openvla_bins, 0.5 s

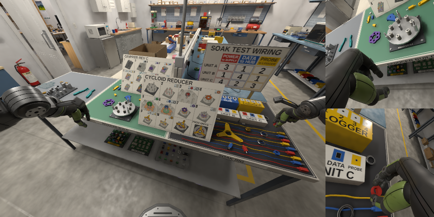R 622 82 590, 1 76 66, 65 -50 57, 16, tips 15 30 124, 24 60 125, 6 62 125, -10 42 58, -22 41 53. L -344 59 488, 0 75 67, 13 66 -74, 12, tips 15 -28 125, 15 -66 126, 6 -44 74, -10 -40 66, -21 -39 59. Base. Head 0 41. Camera 1398, 0 -75 -66

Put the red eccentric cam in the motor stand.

102 118 109 128 129 129 3 128 128 128 128 128 128 128 128 128 128 128 128 128 128 128 128 128 128 128 128 128 30 128 128 128 128 128 128 128 128 128 128 128 128 128 128 128 128 128 128 128 128
